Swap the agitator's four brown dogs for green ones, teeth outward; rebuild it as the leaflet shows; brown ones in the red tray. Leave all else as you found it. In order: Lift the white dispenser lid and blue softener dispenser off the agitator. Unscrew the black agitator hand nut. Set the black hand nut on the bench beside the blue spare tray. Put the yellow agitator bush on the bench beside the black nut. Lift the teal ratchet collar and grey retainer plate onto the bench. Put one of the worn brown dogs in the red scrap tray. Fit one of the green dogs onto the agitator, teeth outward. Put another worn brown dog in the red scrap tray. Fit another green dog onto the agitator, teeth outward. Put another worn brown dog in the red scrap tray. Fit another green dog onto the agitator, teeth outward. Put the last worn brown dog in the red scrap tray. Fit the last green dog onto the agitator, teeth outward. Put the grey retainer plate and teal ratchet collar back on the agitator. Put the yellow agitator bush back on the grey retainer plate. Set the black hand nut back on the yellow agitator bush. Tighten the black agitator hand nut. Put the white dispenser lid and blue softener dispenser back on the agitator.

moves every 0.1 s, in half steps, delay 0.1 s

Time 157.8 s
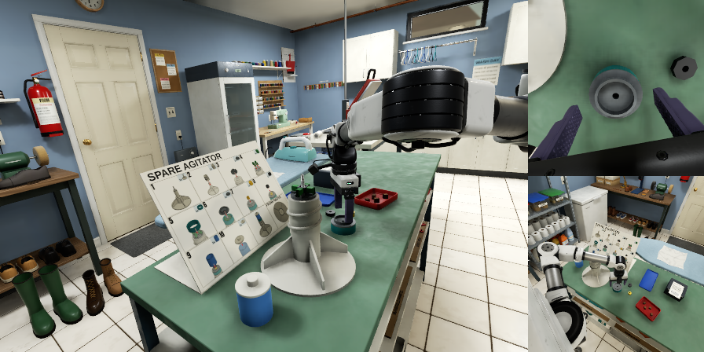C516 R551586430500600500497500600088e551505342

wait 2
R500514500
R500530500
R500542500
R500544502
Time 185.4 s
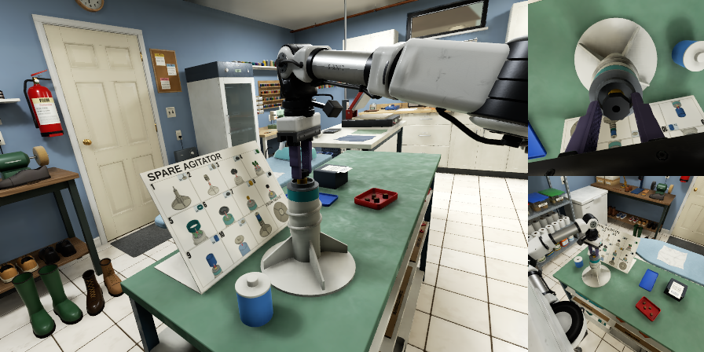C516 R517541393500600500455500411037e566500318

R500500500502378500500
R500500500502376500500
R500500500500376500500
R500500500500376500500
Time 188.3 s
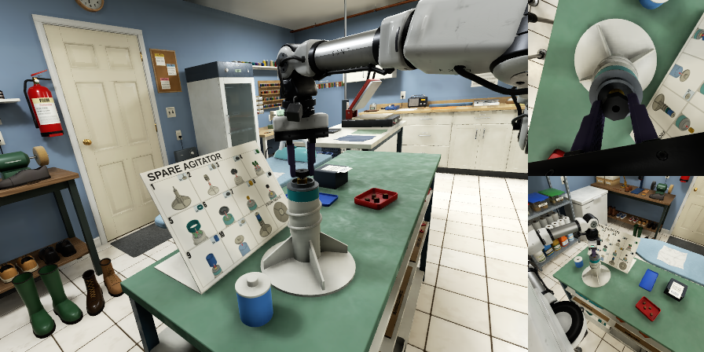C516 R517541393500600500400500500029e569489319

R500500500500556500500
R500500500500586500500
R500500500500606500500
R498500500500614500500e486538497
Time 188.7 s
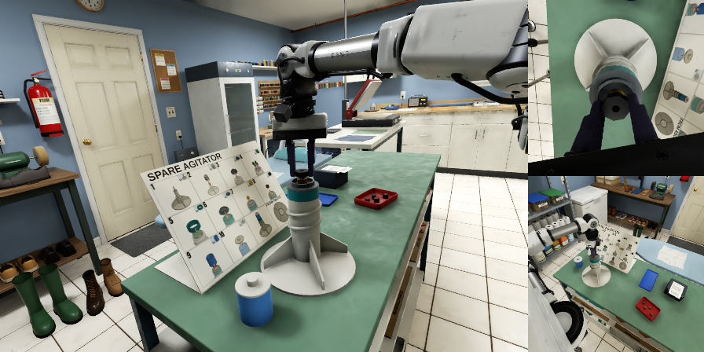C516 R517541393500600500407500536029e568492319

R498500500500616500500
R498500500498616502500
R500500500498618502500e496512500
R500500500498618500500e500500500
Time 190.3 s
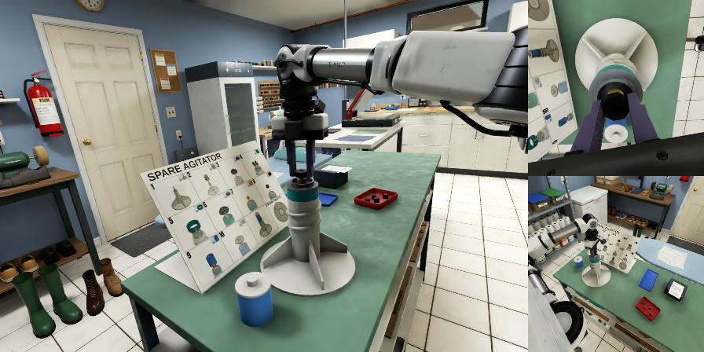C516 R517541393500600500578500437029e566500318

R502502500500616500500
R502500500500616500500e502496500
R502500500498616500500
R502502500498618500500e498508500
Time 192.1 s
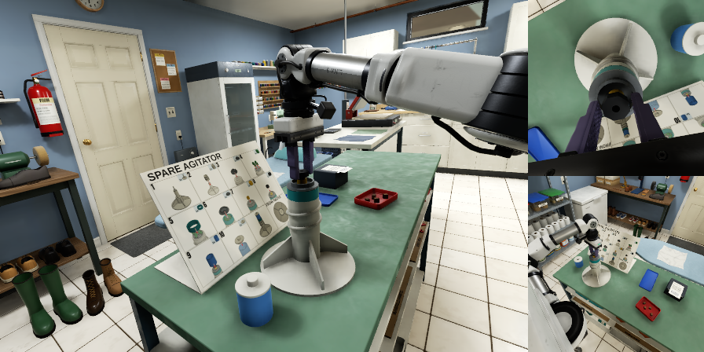C516 R517541393500600500426501432037e564504319

R500500498500452500500
R500500500500420500500
R500500500500394500500
R500500500500382500500
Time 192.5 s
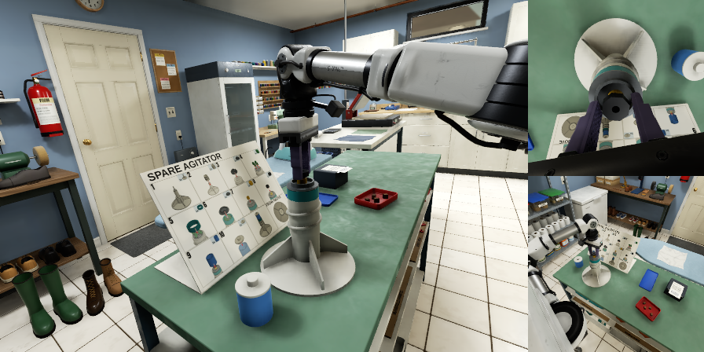C516 R517541393500600500470500405037e565501318

R500500500502378500500
R500500502502376500500e514464499
R500500500500376500500
R500500500500376500500
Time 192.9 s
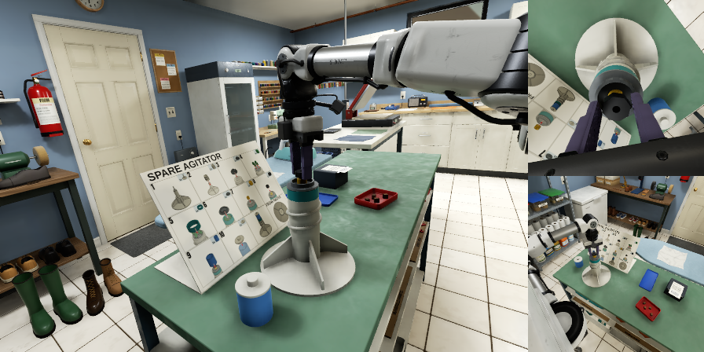C516 R517541393500600500555500416037e568494319

R500500500502376500500
R500500500502376500500e504490500
R500500500500376500500
R500500500500376500500e498504500
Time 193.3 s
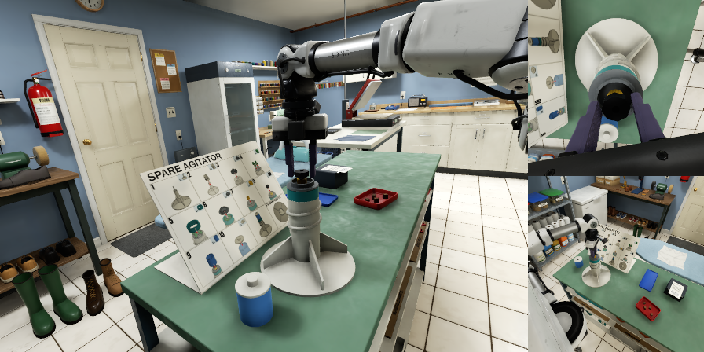C516 R517541393500600500600500490037e569490319

R500500500502376500500e500502498
R500500500502376502500e500504498
R500500500500376500500e500500500
R500500500500376500500e502496500
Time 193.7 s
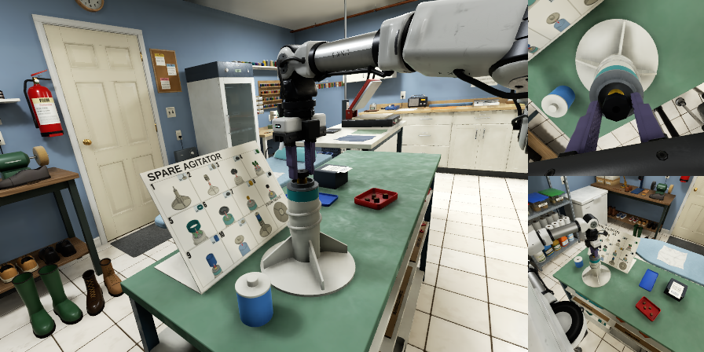C516 R517541393500600500570500571037e569490319

R500500500502376500500e500500500
R500500500502376500500e502500498
R500500500500376500500e498508498
R500500500500374500500
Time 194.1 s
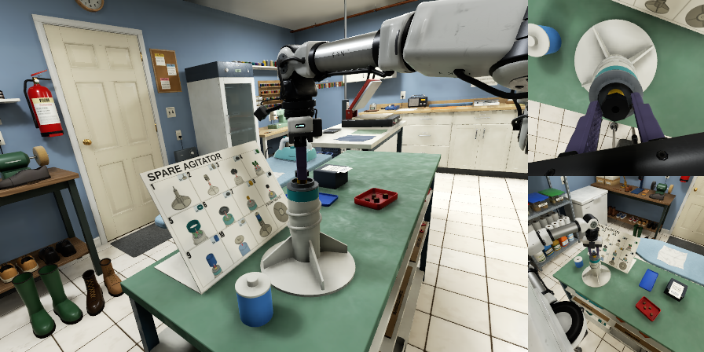C516 R517541393500600500488500599037e569490319

R500500500500376500500e498504500
R500500500500376500500
R500500500502376500500e498504500
R500500500500384500500e500502498
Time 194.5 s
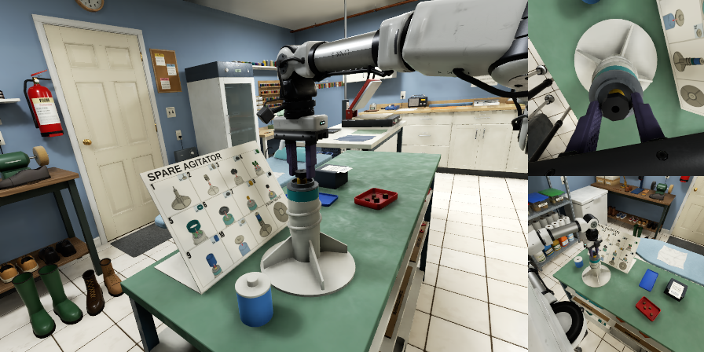C516 R517541393500600500415500553037e569489319

R500500500500402500500
R500500500500432500488
R500500500500466500500
hold
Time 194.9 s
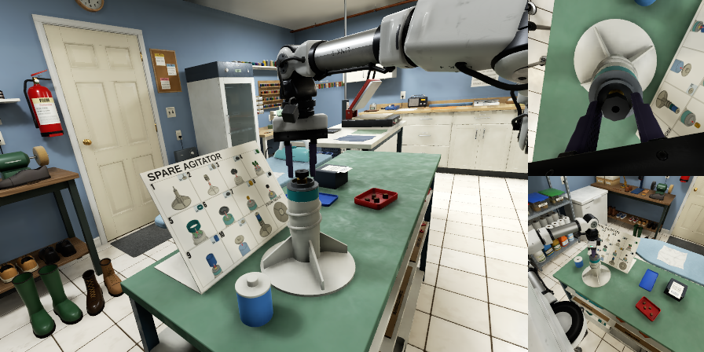C516 R517541393500600500400500504037e570487319

R500500500
hold
hold
R500500500500518500495
R500500500500550500500
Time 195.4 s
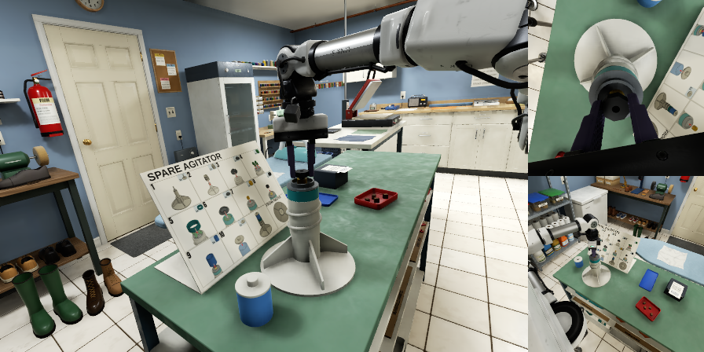C516 R517541393500600500400500504029e570487319

R500500500500582500500e490530493
R500500500500606500500
R500500500500618500500
R500500500500624500500
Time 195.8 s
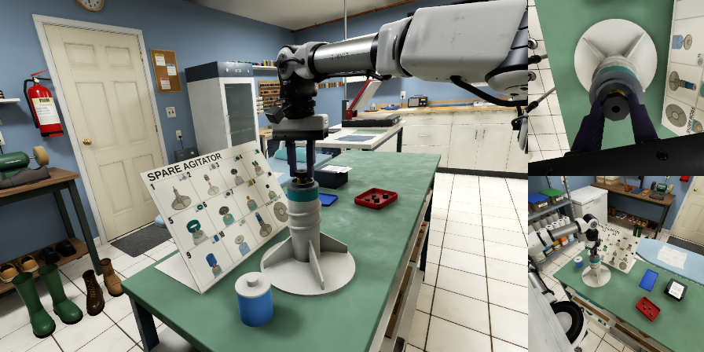C516 R517542393500600500422500563029e568494318

R500500500500624500500
R500500500498624500500
R500500500498624500500e498506500
R500500500498624500500
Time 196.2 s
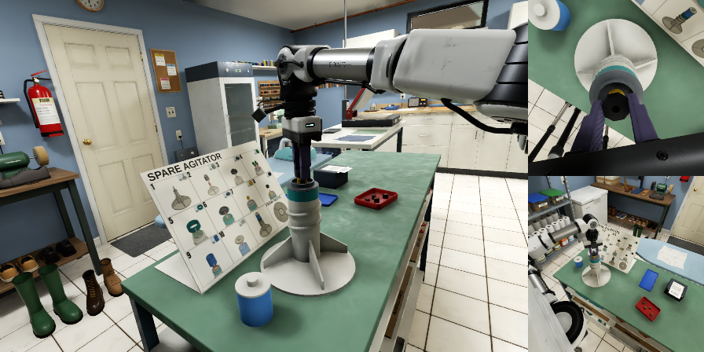C516 R517542393500600500500500600029e566499318

R500500500498624502500e498506500
R500500500500626500500e502494500
R500500500498626500500
R500500500498624500500e498506500
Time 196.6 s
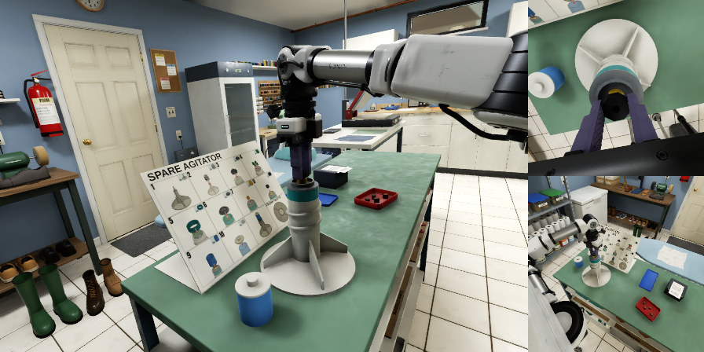C516 R517542393500600500578500563029e566499318

R500500500498624500500e500496502
R500500500500624500500
R500500500500624500500e502492500
R500500500498624500500e502494500
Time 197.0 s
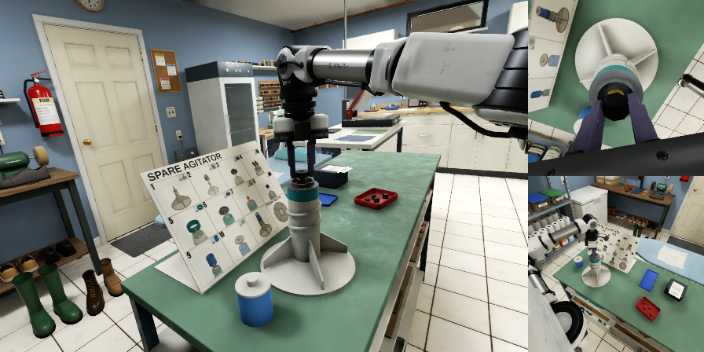C516 R517542393500600500598500479029e566500318

R500500500498624502500
R500500500498624500500e500500500
R500500500498624500500e502492500
R500500500498624500500
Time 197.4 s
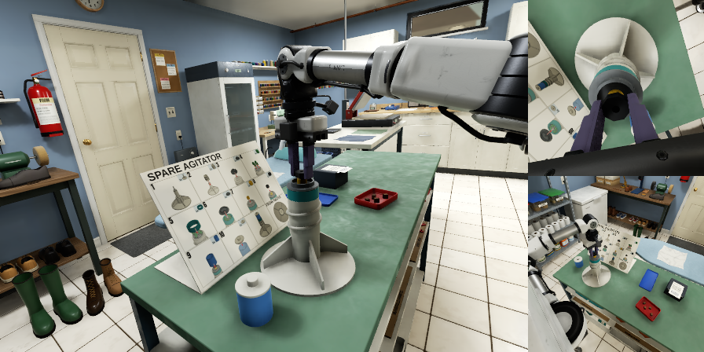C516 R517542393500600500545500411029e566499318

R500500500498626500500e500500500
R500500500498626500500e500496502
R500500500498616500500
R500500500498598500500
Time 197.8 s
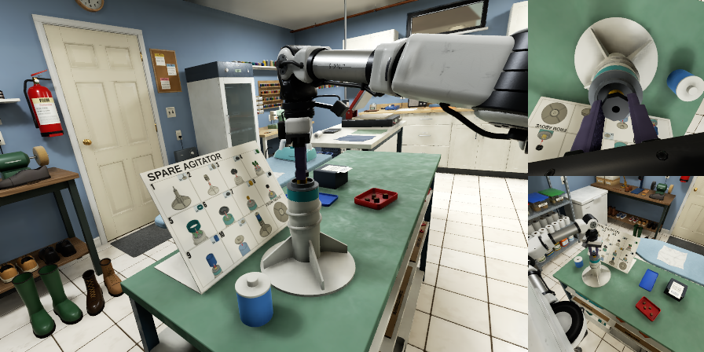C516 R517542393500600501458501409029e565501318

R500500500498568500500
R500500500498534502500
hold
hold
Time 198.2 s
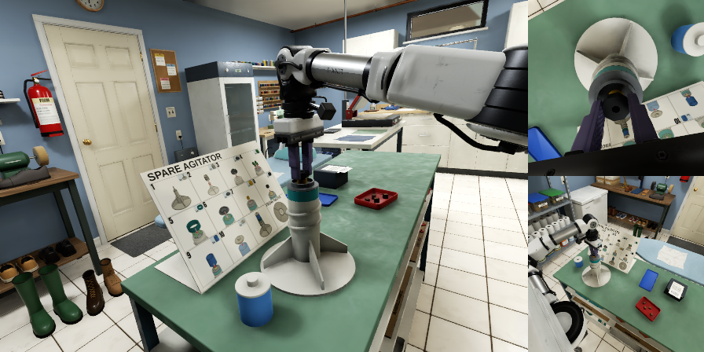C516 R517542393500600500426500433029e565503318

R500500500500500500510
R500500500500500500508
hold
hold
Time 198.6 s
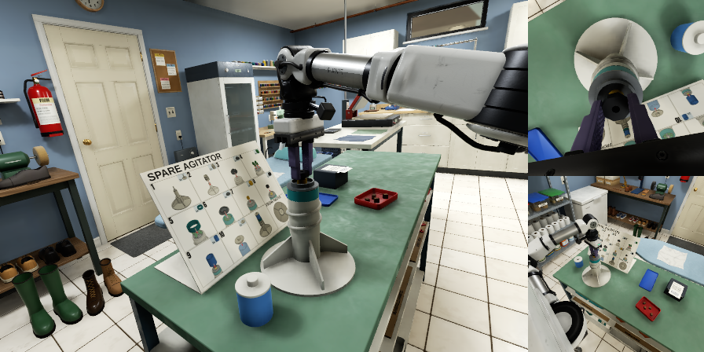C516 R517542393500600500425500433039e565503318

R500500500500494500500
R500500500500466500500
R500500498500436500500
R500500500500406500500
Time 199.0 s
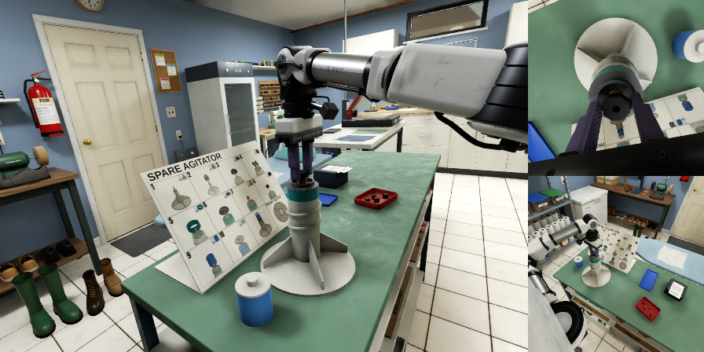C516 R517542393500600500443500418037e565502318

R500500500500386500500
R500500500502378500500e514462499
R500500500502376500500
R502500500502376500500
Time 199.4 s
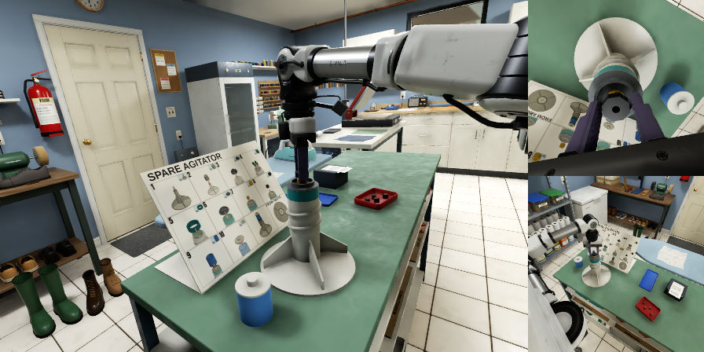C516 R517542393500600500523500403037e568495318

R500500500500376500500
R500500500500376500500e508476505
R500498500502376500500e502492502
R500500500502376500500e504494498
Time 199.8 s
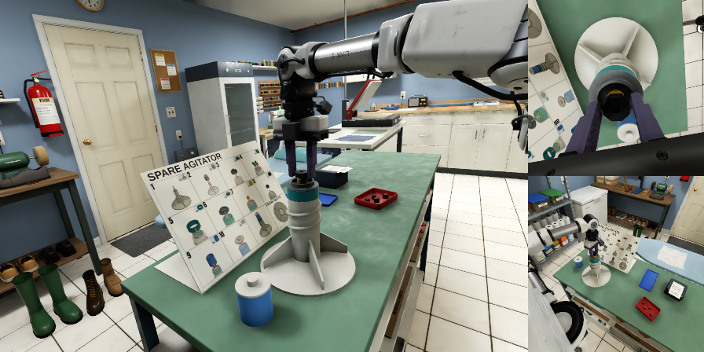C516 R517542393500600500590500457037e569490319

R500500500502376500500e500500500
R500500500500376500500e502496500
R500500500500376500500e498506500
R500500500500376500500e500498500
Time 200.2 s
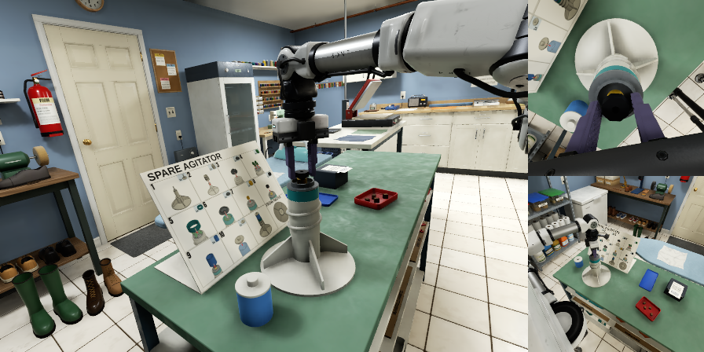C516 R517542393500600500590500544037e569490319

R500500500502376500500e498508498
R500500500502376502500e500500500
R500500500500376500500e500504498
R500500500500376500500e500498500
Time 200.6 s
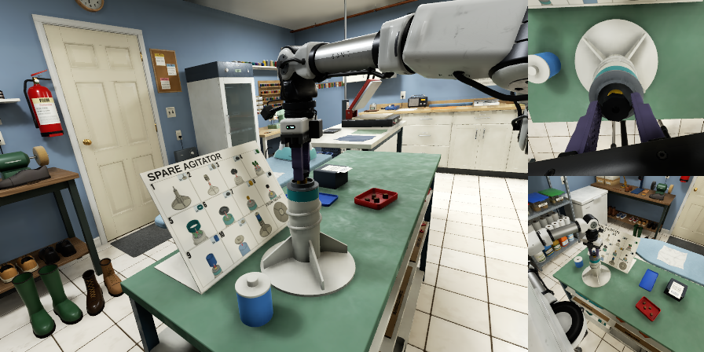C516 R517542393500600500522500597037e569490319

R500500500502376500500e502496500
R500500500502376500500e500500500
R500500500500376500500e502494502
R500500500500376500500e498502502
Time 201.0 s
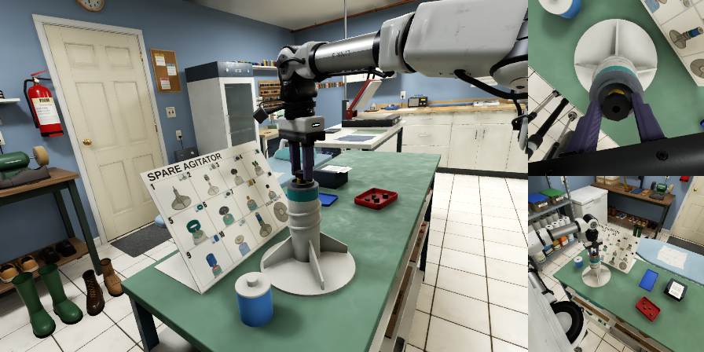C516 R517542393500600500438500579037e569490319

R500500500500378500500e502496500
R500500500502392500500
R500500500500414500488e498504500
R500498500500450500500
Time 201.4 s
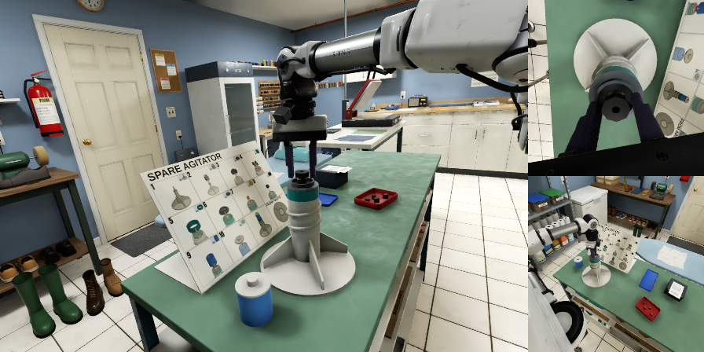C516 R517542393500600500401500513037e570489319

hold
hold
R500500500500500500500
hold
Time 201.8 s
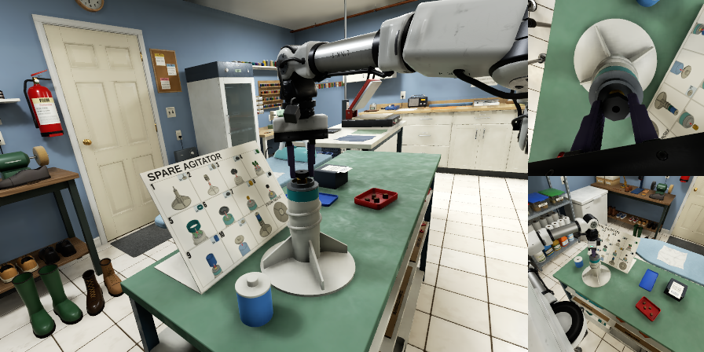C516 R517542393500600500400500505029e569490319

R500500500500506500500e496508500
R500500500500532500495e494516498
R500500500500564500500
R500502500500594500500
R500502500498612500500
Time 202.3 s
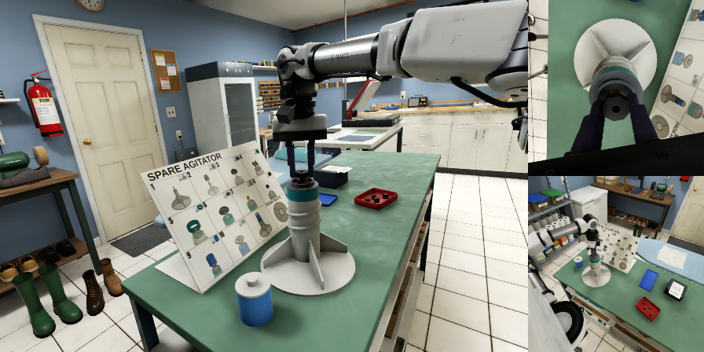C516 R517542393500600500407500536029e568494318

R500502500498622500500
R500502500498624500500
R500502500498624500500e496512500
R500502500498624500500e498504500
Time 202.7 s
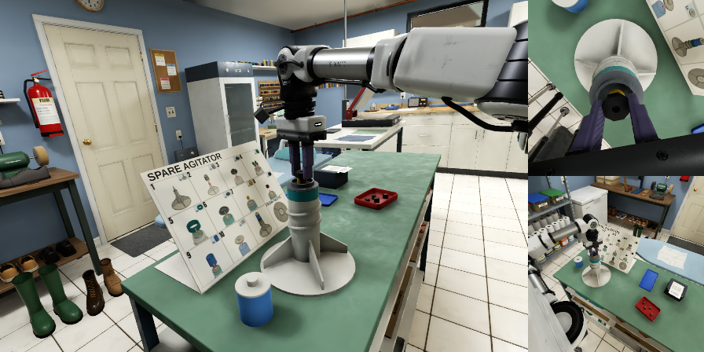C516 R517542393500600500467500594029e566499318

R500502500498624500500
R500502500498624500500e500500500
R500502500498626500500e502496500
R500502500498626500500
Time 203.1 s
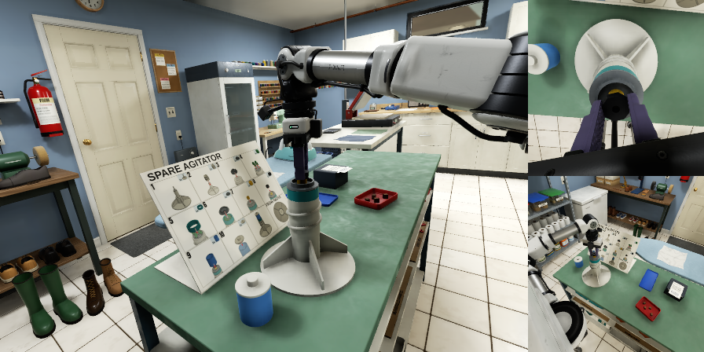C516 R517542393500600500553500585029e566499318

R500502500498624500500e502494500
R500502500498624500500
R500502500498624502500e498506500
R500502500498624502500e502496498
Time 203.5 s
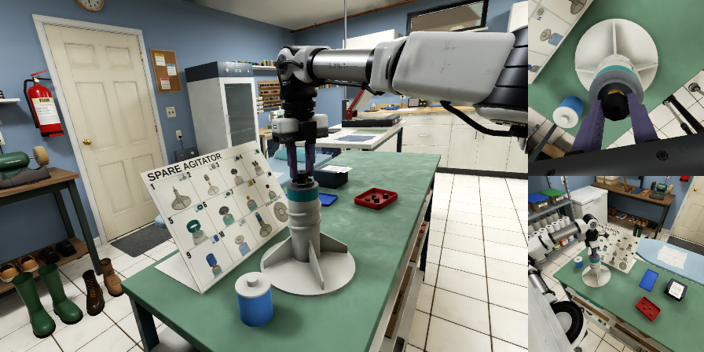C516 R517542393500600500599500512029e566500318

R500502500500624500500
R500502500500624500500e502496500
R500502500498624500500e502494500
R500502500498624500500
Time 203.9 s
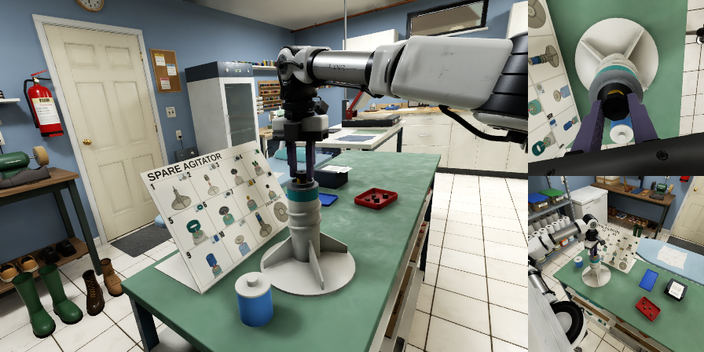C516 R517542393500600500572500430029e566499318

R500502500498626500500e500500500
R500502500498626500500e502494500
R500502500498624500500
R500502500498620500500
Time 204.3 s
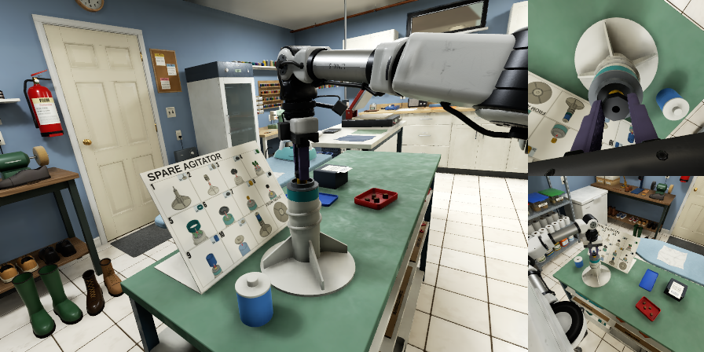C516 R517542393500600501490501400029e566500318

R500502500498606500500
R500502500498586502500
R500502500498550502500
hold
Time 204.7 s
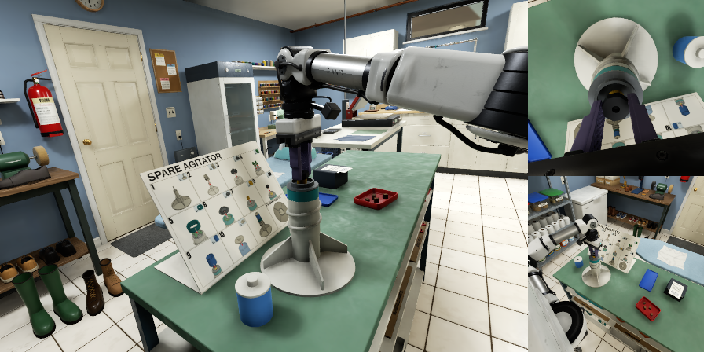C516 R517542393500600500428500430029e564505318

R500500500500504500500
hold
hold
R500500500500498500510
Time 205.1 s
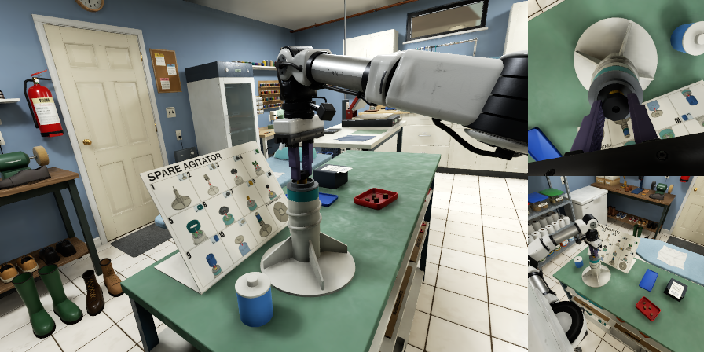C516 R517542393500600500426500433029e564505318

R500500500500498500508
hold
hold
R500500500500496500500
R500500500500472500500
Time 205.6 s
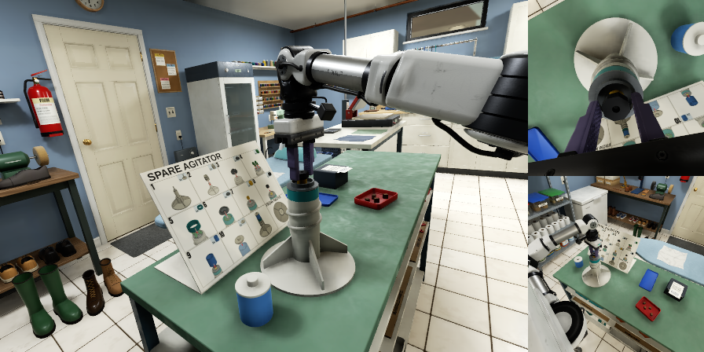C516 R517542393500600500426500432037e564505318

R500500500500442500500
R500500500500414500500
R500500500500394500500
R500500500500384500500e512466499
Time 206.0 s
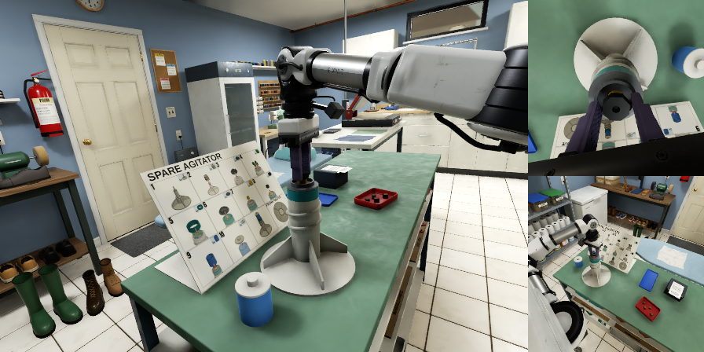C516 R517542393500600500456500410037e565502318

R500500500502382500500
R500500500502382500500
R500500500502382500500
R500500500500380500500
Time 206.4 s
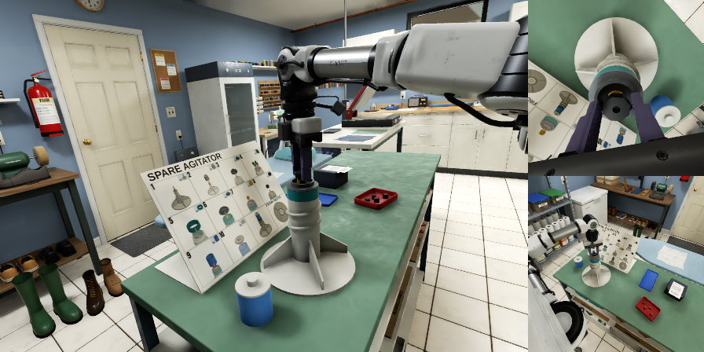C516 R517542393500600500547500412037e568494318

R500500500500380500500
R500500500502382500500e506484500
R500500500502382500500e504494498
R500500500502382500500e502500498
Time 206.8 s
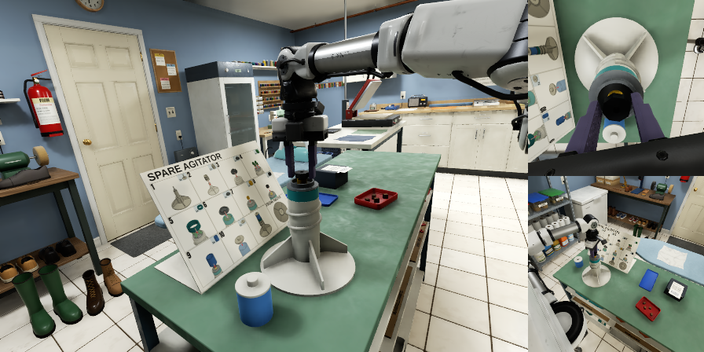C516 R517542393500600500598500478037e569490319

R500500500500382500500e500502500
R500500500500382500500e502496500
R500500500502382500500e498504500
R500500500502380500500
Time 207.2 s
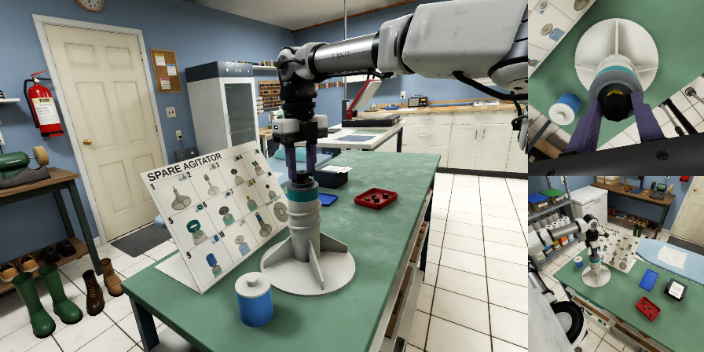C516 R517542393500600500581500559037e569490319

R500500500500384500500e498506498
R500500500500400500500e496508500
R500500500500422500488
R500500500500456500500
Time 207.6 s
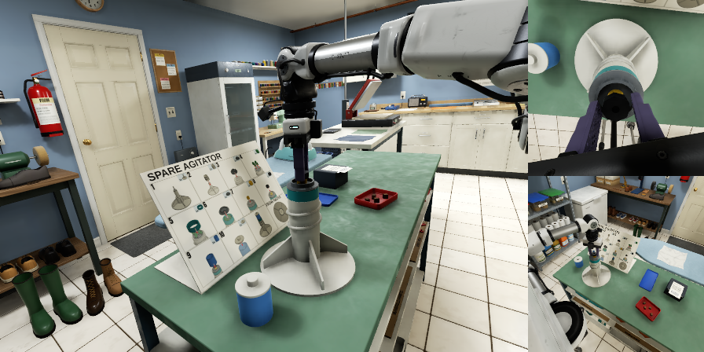C516 R517542393500600500517500598037e569490319

R500500500500484500500
R500500500
hold
hold
R500500500500504500495
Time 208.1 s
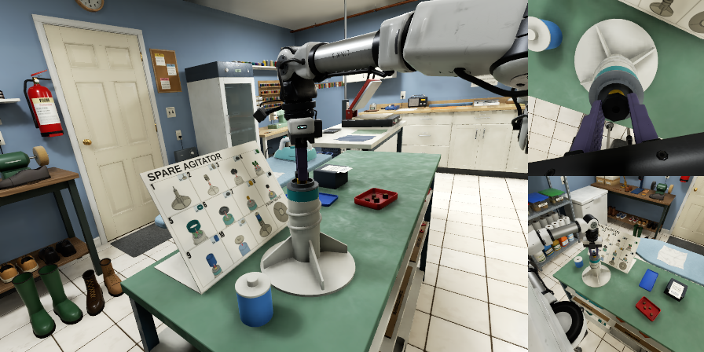C516 R517542393500600500504500600029e569489319

R500500500500526500500
R500500500500554500500
R500500500500580500500
R500500500500598500500
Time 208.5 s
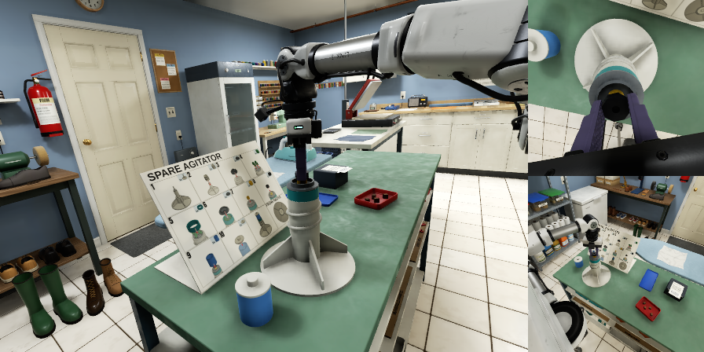C516 R517542393500600500530500595029e568492319

R500500500498606500500
R500500500498606502500
R500500500500606502500
R500500500500608500500
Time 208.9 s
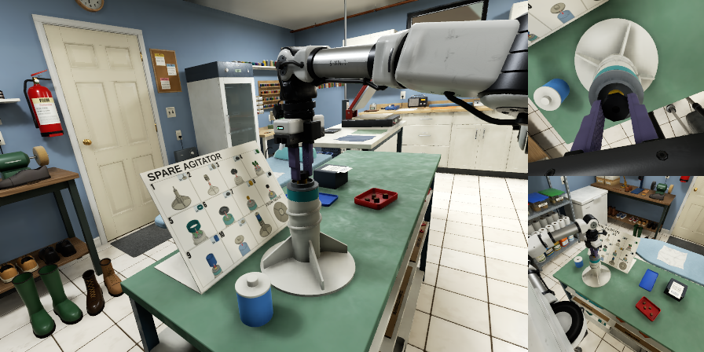C516 R517542393500600500587500549029e566498318

R500500500498610500500e498506500
R500500500498606500500e502494500
R500500500500590500500
R500500500500574500500
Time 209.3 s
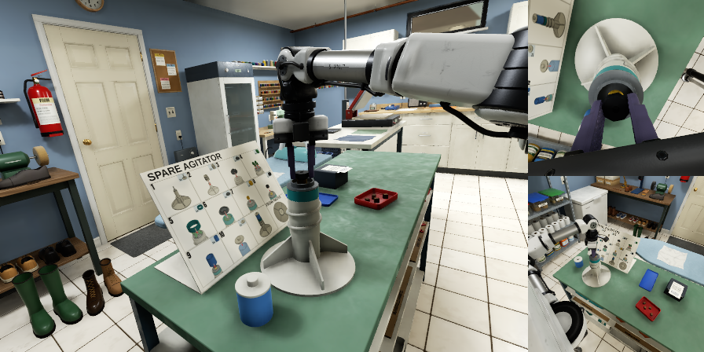C516 R517542393500600500599500484029e566499318

R500502500498570500500
R500502500498572500500e504488500
R500504500500570500500
R500506500500568500500
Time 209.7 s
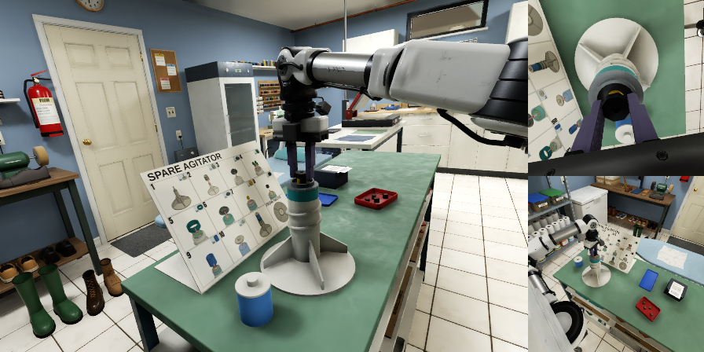C516 R517542393500600500572500431029e566500318

R500506500498564500500
R500506500498560500500
R500506500500552500500e502498498
R500506500500546500500e508476499
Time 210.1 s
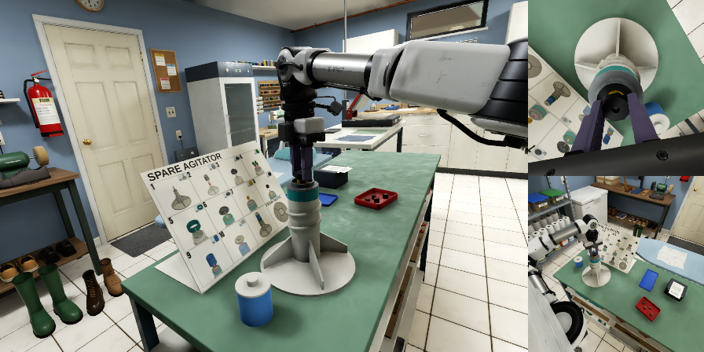C516 R517542393500600500535500406029e565502318

R500506500500538500500
R500506500500532500500
R500506500498526500500
R500506500498520500500
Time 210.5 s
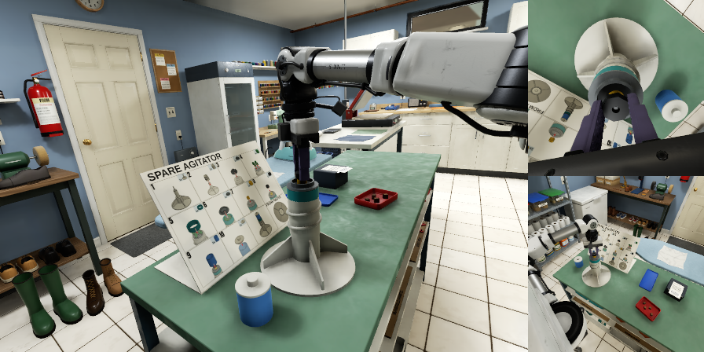C516 R517542393500600501510500400029e566500318

R500506500500512500500
hold
hold
R500506500500514500500
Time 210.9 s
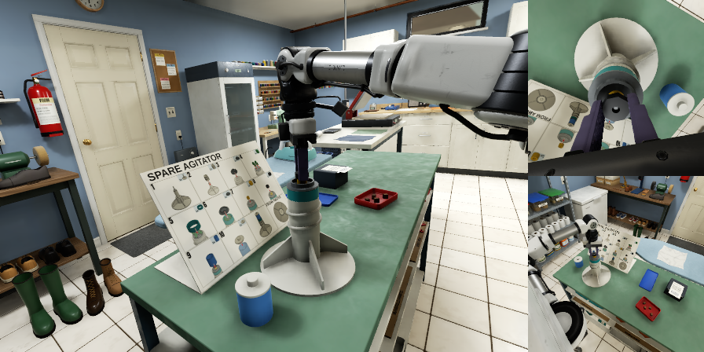C516 R517542393500600500503500400029e566500318

R500506500500530500500
R500506500500536500500
R500506500498534500500
R500506500498522500500
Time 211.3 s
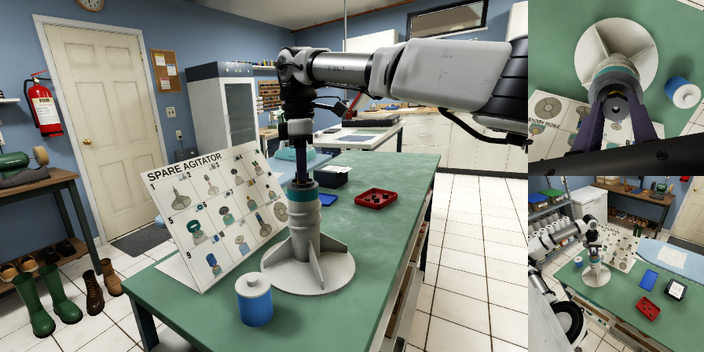C516 R517542393500600501484501401029e565502318

R500506500500510500500
hold
hold
R500500500500500500500
hold
